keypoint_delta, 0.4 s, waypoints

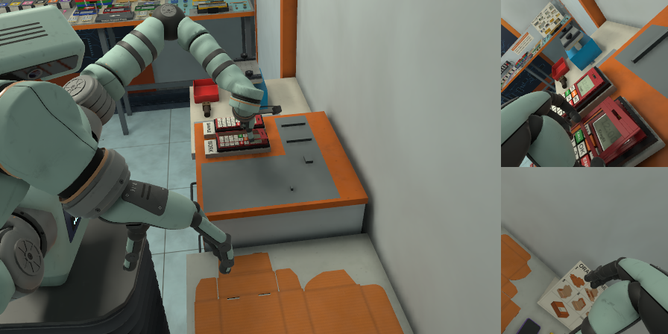R -92 358 318, 0 100 0, 100 0 3, 81, tips 13 -10 103, 18 89 104, 3 90 105. L -33 700 1084, 5 100 1, 23 0 -97, 33, tips 13 -9 92, 13 -72 93, 6 -38 54. Base. Camera 1666, -2 60 80, 100 4 0

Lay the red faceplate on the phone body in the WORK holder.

R500500500 L501508507494499514510499486t499496499i501506499m500500500 B500500500
